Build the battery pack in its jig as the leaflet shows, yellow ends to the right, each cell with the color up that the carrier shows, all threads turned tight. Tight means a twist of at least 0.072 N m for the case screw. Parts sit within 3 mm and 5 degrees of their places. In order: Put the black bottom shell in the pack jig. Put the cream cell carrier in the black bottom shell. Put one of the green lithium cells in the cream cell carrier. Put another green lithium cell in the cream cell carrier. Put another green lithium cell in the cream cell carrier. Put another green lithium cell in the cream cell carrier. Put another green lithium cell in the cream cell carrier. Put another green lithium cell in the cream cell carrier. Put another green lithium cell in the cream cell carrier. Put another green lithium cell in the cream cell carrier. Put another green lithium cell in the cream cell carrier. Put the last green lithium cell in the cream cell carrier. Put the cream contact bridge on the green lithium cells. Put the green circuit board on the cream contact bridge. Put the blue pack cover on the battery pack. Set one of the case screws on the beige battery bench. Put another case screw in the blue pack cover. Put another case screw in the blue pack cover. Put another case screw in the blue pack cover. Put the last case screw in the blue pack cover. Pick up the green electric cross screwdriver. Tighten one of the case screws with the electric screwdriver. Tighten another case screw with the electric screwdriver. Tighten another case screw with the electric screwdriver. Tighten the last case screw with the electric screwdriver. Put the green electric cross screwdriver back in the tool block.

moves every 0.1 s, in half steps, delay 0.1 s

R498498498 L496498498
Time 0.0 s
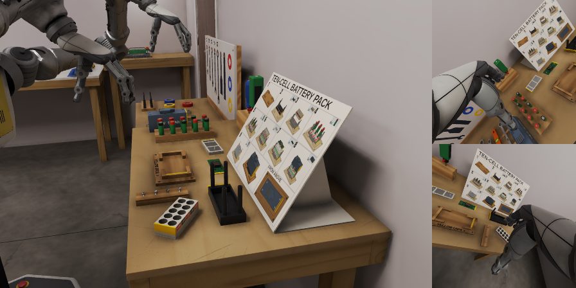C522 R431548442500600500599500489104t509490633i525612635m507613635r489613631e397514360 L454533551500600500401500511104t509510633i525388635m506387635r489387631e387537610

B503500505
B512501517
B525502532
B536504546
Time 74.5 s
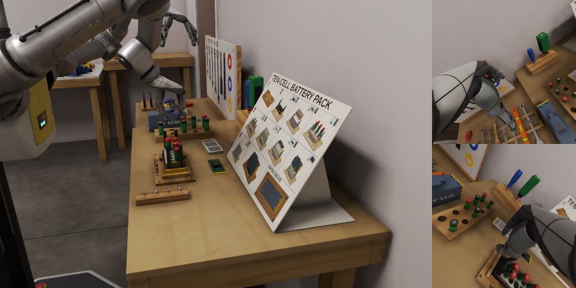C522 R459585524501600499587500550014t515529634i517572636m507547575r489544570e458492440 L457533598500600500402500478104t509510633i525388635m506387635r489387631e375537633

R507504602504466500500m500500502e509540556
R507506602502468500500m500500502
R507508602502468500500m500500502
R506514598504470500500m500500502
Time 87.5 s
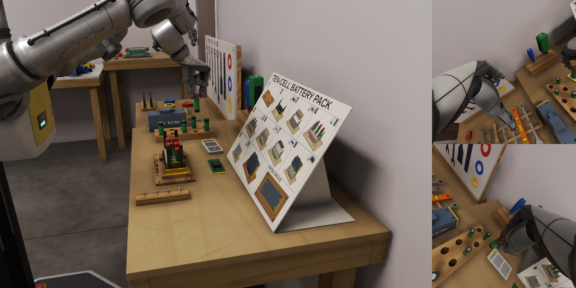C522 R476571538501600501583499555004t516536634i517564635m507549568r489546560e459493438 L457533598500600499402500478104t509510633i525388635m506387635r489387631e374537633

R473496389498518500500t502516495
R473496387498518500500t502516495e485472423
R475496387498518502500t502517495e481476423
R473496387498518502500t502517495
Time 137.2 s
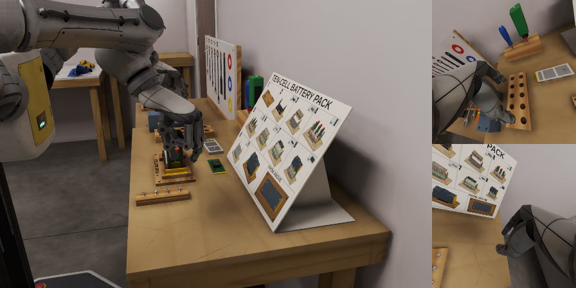C522 R478572411500600500595500470014t515529634i516572635m507547580r489544571e410505344 L456579546500600500420500440084t511498634i525400638m506397635r489457572e403494606

L572558449500524498500t501496500i500502498m500505500
L572558451500524498500t501496500i500506499m500505500e562538459
L574558451498526498500t500497500i500499500m500501500e558540459
L574556451498526498500t501487500i500502501m500506500r500500498
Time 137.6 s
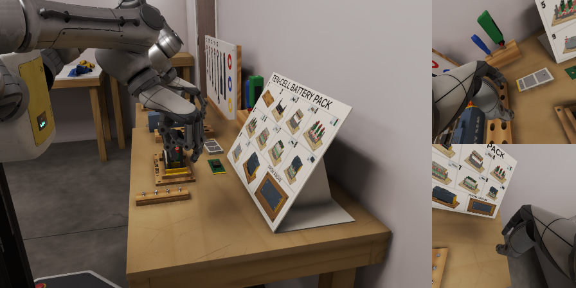C522 R479572410500600500595500470014t515529634i516572635m507547580r489544571e410505344 L472591536499600501411499455071t512492634i525404635m506405635r489457571e417502597

L572556453498524498500t500499500i500503500m500501500r499500500
L562548461498520498500t500496500m500503500r500500499
L549536468498516496500t499506500m500499500r500500501
L527520481i500501500
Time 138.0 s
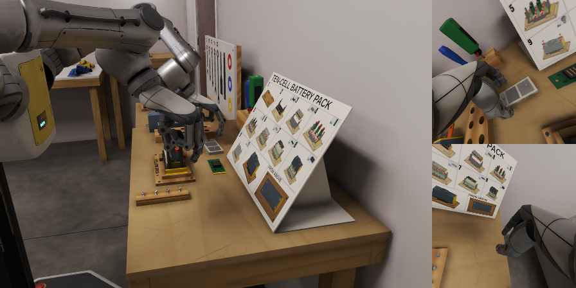C522 R479572410500600500595500470014t515529634i516572635m507547580r489544571e410505344 L488603526499600500404499471063t512487634i525407635m506408635r489457571e429512588

hold
hold
hold
L500520502500502500500
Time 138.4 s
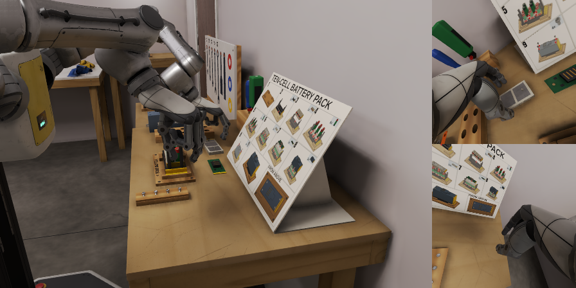C522 R478572410500600500595500470014t515529634i516572635m507547580r489544571e410505344 L489604525500600500404500472067t512490634i525407636m506408635r489457571e429513587

L500540502
L500538502
L498520502
hold
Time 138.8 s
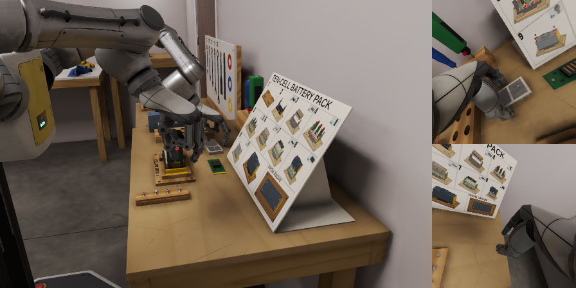C522 R479572410500600500595500470014t515529634i516572635m507547580r489544571e410505344 L490611525499600500404500473067t512490634i525407636m506408635r489457571e431517587

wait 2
R498498502 Lm501500500
L498500502t500499500i500501500m500502500
Lt501496500i500505500m500505500
L498500502t501492500i500508500m500508500
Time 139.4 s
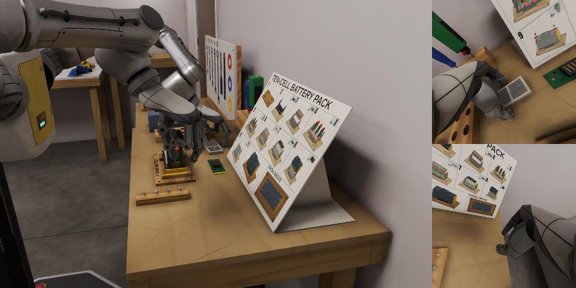C522 R478572410500600500595500470014t515529634i516572635m507547580r489544571e410505344 L490611525500600500404500473065t512490634i525408636m507408635r489457571e431518587

Lt502490500i500511500m500511500
Lt500499500i500501500m500501500
Lt500493499i500504499m500503499r500500499
Lt501487498i499506499m500505499r500500497
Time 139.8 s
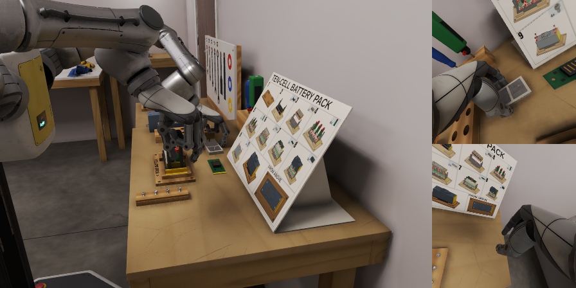C522 R478572410500600500595500470014t515529634i516572635m507547580r489544571e410505344 L489611525500600500404500473052t513483634i526415635m507415635r489457571e431518587

Lt501485498i499508499m500508499
Lt501487498m500507499r500500497
L498494502t500487498i500508500m500508499r500500497
L498488502t500487498r500500497
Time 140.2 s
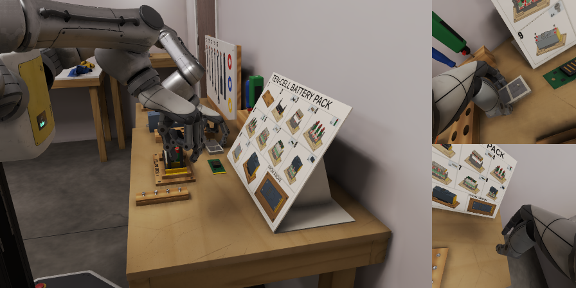C522 R478572410500600500595500470014t515529634i516572635m507547580r489544571e410505344 L489611525500600500404500473046t514479634i525418635m507418635r489457567e431518587

L498476500t500487498r500500497
L496464500500496500500t500487498r500499497
L492456496500486500500t500486498i499506499r500499497
L488452489500474500500t501486498r500499497
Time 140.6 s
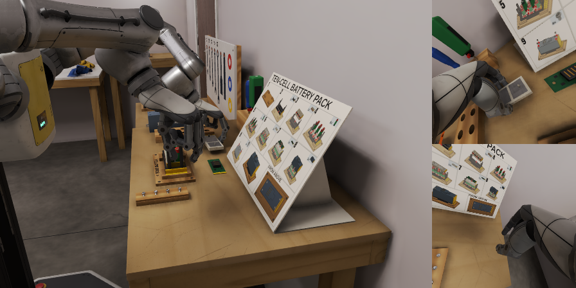C522 R478572411500600500595500470014t515529634i516572635m507547580r489544571e410505344 L489605525500600500405500468046t514480634i526418636m507418635r489456563e430514586

L487456483500466500500t501486498
L487462483500462500500t501486498r500499498
L487468483500460500500t501486498
L485470483500460500500t500486498r500498499
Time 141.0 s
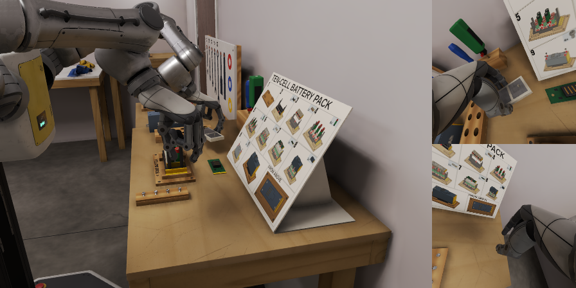C522 R478572410500600500595500470014t515529634i516572635m507547580r489544571e410505344 L487597521500600500417500445045t514480634i525418636m507418635r489455561e432510579

L485472483502462500500t500486498
L485474483502462500500t500487498
L487476483500460500500t500487498
L487476483500460500500t500487498
